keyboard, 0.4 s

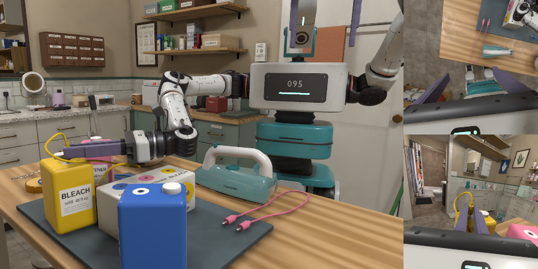R -287 174 629, -96 3 -28, -28 0 96, 15. L 304 -73 789, 0 100 0, -93 0 36, 128. Base. Camera 1224, 0 21 98, 100 -1 0

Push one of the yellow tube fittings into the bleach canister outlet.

R> f16 l1 x15
